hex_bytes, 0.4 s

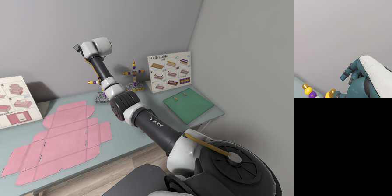R -321 322 619, -30 94 14, -45 -27 85, 15, tips 15 25 124, 15 68 125, 6 43 74, -10 41 66, -21 39 59. Base. Head -35 41. Camera 628, 3 70 71, 100 -4 0

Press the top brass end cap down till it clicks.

8178087E27857476B4D7D800800800800800800800800800800800800800800800800800800800800
